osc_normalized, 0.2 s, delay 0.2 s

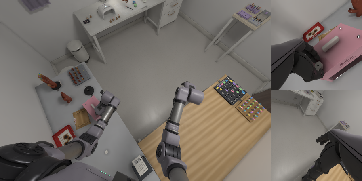R 597 -185 315, 0 0 -100, 100 0 0, 96, tips 15 -12 123, 26 105 124, 5 106 125, -16 106 122, -40 102 103. L 268 358 132, 1 0 -100, 88 -48 1, 31, tips 15 -24 124, 23 -70 125, 5 -70 125, -11 -40 66, -27 -38 60. Base. Camera 212 21 1052, 34 14 -93, 38 -93 0

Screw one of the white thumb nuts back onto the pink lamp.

[0.000, 0.000, 0.000, 0.000, 0.000, 0.000, -1.00, 0.000, 0.000, 0.000, 0.000, 0.000, 0.000, 0.000, 0.000, 0.000, 0.000, 0.000, 0.000, 0.000, 0.000, 0.000, 0.000, 0.000, 0.000, 0.000, 0.000, 0.000, 0.52, 0.000, -0.021, 0.000, 0.000, 0.016, 0.000, 0.000, 0.012, 0.000, 0.000, 0.000, 0.000, 0.000, 0.000, 0.000, 0.000, 0.000, 0.000]
